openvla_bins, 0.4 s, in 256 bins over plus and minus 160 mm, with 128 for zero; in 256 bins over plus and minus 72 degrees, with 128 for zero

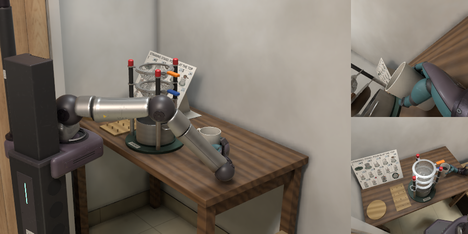R 141 104 2104, -64 -29 71, 77 -23 60, 79, tips 15 2 125, 21 96 126, 4 95 125, -13 95 122, -28 95 107. Base. Camera 937, 1 -93 -36

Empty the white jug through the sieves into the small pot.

128 115 124 128 128 128 170 128 128 128 128 129 128 128 128 128 128 128 128 128 128 128 128 128 128
